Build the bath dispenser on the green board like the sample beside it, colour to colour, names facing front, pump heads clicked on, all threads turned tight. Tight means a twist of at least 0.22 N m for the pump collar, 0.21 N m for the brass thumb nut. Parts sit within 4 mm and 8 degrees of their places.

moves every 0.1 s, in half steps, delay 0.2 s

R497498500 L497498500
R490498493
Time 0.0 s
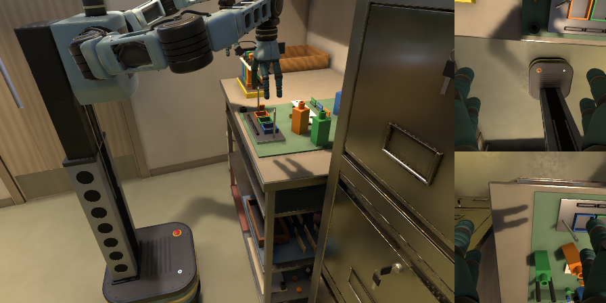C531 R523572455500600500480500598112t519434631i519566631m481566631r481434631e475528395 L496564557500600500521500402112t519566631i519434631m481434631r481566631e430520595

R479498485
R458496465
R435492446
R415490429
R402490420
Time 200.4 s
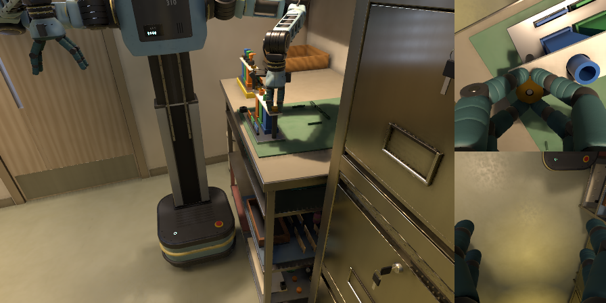C531 R369550465500600500597500522112t519434631i519566631m481566631r481434631e312519510 L535601484500600500526500596001t519508630i519491631m481492630r481508630e562529554

L499490501500476500500i500492500m500492500
L499492501500432500500i500495500m500495500
L499496501500392500500i500498500m500498500
L500498503500368500500
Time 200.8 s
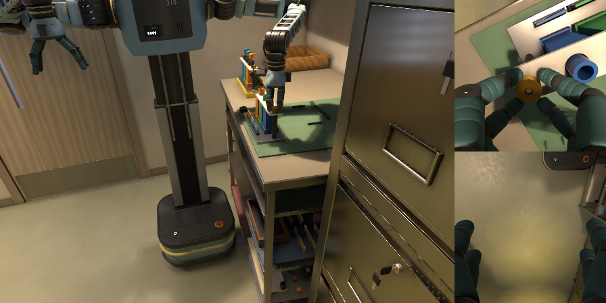C531 R369550465500600500597500522112t519434631i519566631m481566631r481434631e312519510 L535600485500600500524500597017t519517631i519484631m481484631r481516631e562529554

L500498503500362500500i500501500
L500500503500360500500
L500500503500360500500
L500500500500358500500
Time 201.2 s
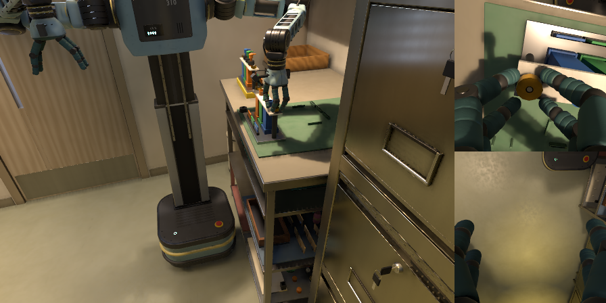C531 R369550465500600500597500522112t519434631i519566631m481566631r481434631e312519510 L535600485500600500460499591020t519518631i519482631m481482631r481518631e562529554

L500498500500358500500
L499498501500358500500
L500500503500360500500
L500500503500360500500
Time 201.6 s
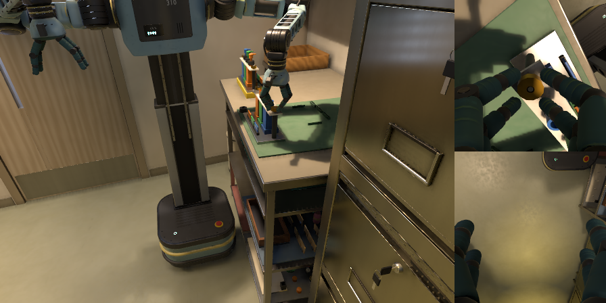C531 R369550465500600500597500522112t519434631i519566631m481566631r481434631e312519510 L535600484499600500406499534019t519518631i519482631m481482631r481518631e562529554

L500500503500358500500e501492499
L500498503500358500500
L499498501500358500500
L499498501500360500500
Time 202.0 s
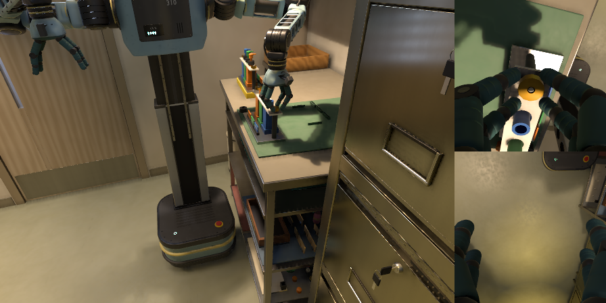C531 R369550465500600500597500522112t519434631i519566631m481566631r481434631e312519510 L535600485499600500410499456019t519518631i519483631m481482631r481518631e562529555

L499500501500360500500
L500500503501360499500
L500500503501358499500
L499498501500358500500
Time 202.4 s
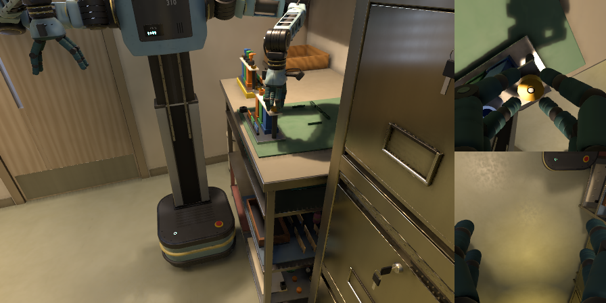C531 R369550465500600500597500522112t519434631i519566631m481566631r481434631e312519510 L535600484499600499469499405019t519518631i519483631m481482631r481518631e562528555

L499498501500358500500
L499498501500358500500
L500500503500358500500
L500500503500360500500
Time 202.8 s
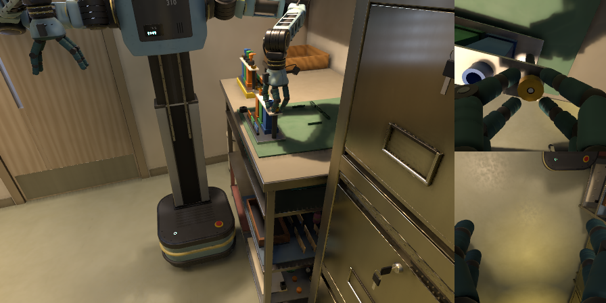C531 R369550465500600500597500522112t519434631i519566631m481566631r481434631e312519510 L535600485500600499547500412019t519518631i519483631m481482631r481518631e562529555

L500500503500360500500
L500498503500360500500
L499498501500382500500
L499500501500426500500
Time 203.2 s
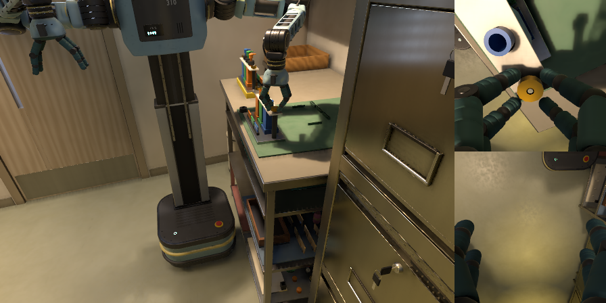C531 R369550465500600500597500522112t519434631i519566631m481566631r481434631e312519510 L535600485500600500596500473019t519518631i519483631m481482631r481518631e562529555

L499500501500466500500
hold
hold
hold
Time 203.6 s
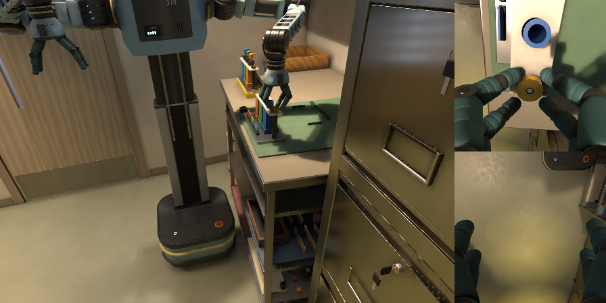C531 R369550465500600500597500522112t519434631i519566631m481566631r481434631e312519510 L535600485501600500597499525019t519518631i519483631m481482631r481518631e562529554

L500502503t500495500i500505500m500505500r500494500
L500504503
L500506503m500505500r500494500
L499506501500508500500t500496500i500505500m500505500r500495500
L499504501500544500500t500498499i500503499m500504499r500496498
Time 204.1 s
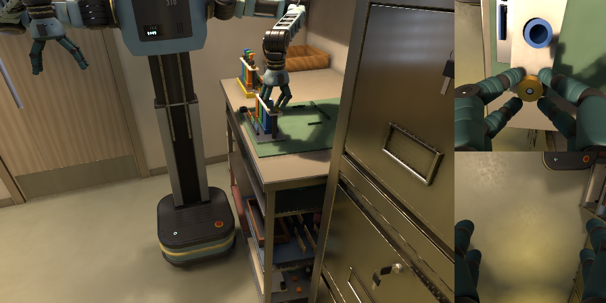C531 R369550465500600500597500522112t519434631i519566631m481566631r481434631e312519510 L535600485501600500597499525013t519514631i519485631m481485631r481515632e562530555

L500502503500588500500t500496498i500507497m500508497r500492496
L500500503500622500500t500494497i500510495m500511495r500488494
L500500503500636500500t500494497i500511495m500511495r500487494
L500500503500640500500t500494498i500511495m500511495r500487494
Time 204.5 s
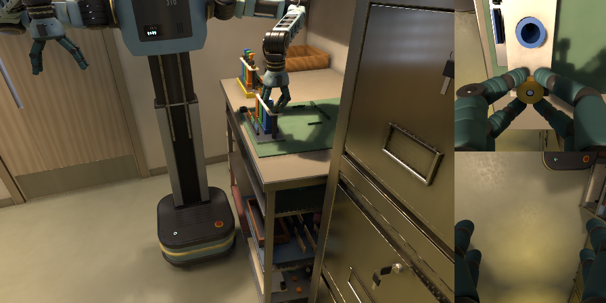C531 R369550465500600500597500522112t519434631i519566631m481566631r481434631e312519510 L535601484500600500600500506005t519511630i519489630m481489631r481511631e562530554

L500498503500642500500
L500498503500642500500
L500498503500642500500t500496499m500509496r500488495
L500498503500640500500i500509496m500509496
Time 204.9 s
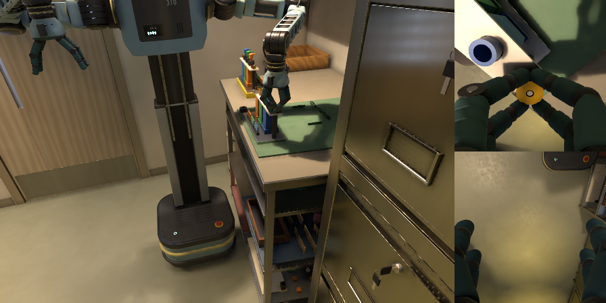C531 R369550465500600500597500522112t519434631i519566631m481566631r481434631e312519510 L535601484500600500568500426000t519507629i519493629m481493629r481507629e562530554

L500498503500640500500t499496498
L500498503499642501500t499495498i500510496
L500498503499642501500e501492499
L500498503499642501500
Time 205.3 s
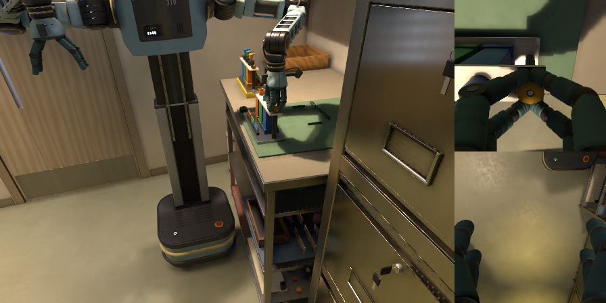C531 R369550465500600500597500522112t519434631i519566631m481566631r481434631e312519510 L535601484500600500504500400000t519506629i519493629m481493629r481507629e562530554

L500498503499642499500
L500498503500642500500
L500498503500642500500
L500498503500640500500
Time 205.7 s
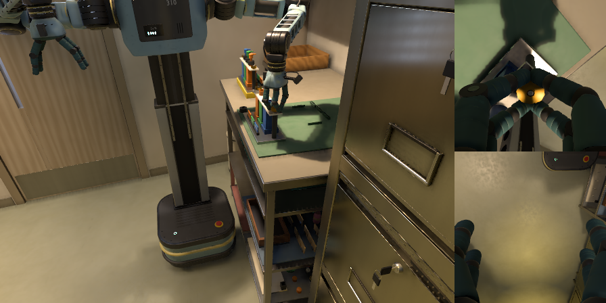C531 R369550465500600500597500522112t519434631i519566631m481566631r481434631e312519510 L535601484499600500431499428000t519506629i519493629m481493629r481507629e562529554

L500498503500640500500
L500498503500640500500
L500498503500642500500
L500498503500642500500
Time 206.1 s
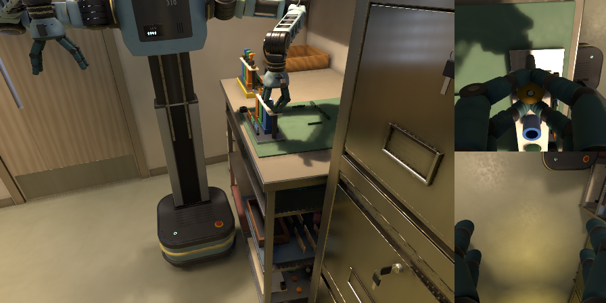C531 R369550465500600500597500522112t519434631i519566631m481566631r481434631e312519510 L535601484500600500400500510000t519506629i519493629m481493629r481507629e562529554

L500498503500642500500
L500498503500642500500
L500498503501642501500
L500498503501642501500
